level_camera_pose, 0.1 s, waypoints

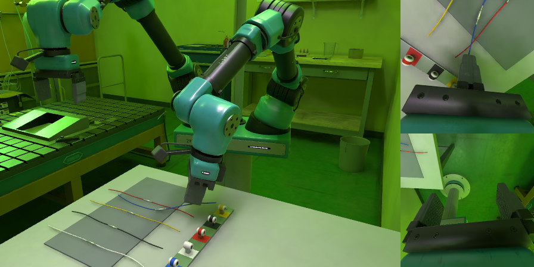R -355 179 800, 0 100 0, -97 0 26, 94. L -16 370 622, -26 97 -2, -7 0 100, 0. Camera 1257, 0 33 94, 100 0 0
R411545450500600500403500526094 L496592405474597498493500600000

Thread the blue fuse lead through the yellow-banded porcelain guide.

hold
